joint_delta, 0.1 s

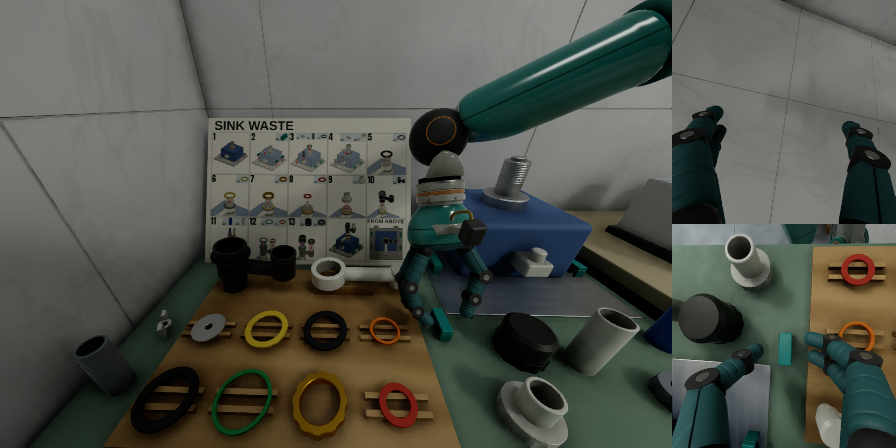R joints 70 76 -80 112 99 -73 -20, 311 -277 26, -40 12 -91, 39 92 -5, 47, tips 0 -32 146, 12 31 147, -12 34 147. L joints 165 -17 43 58 98 104 -166, 357 34 901, 91 40 -10, 0 -22 -97, 126, tips 0 75 145, 12 -74 147, -12 -74 147. Torso joints 447. Base. Head -27 29. Camera 186 -41 281, 78 -40 -48, -46 -89 0

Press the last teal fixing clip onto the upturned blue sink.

R497526512552457519415507t500496500i500505500m500502500 B500500500
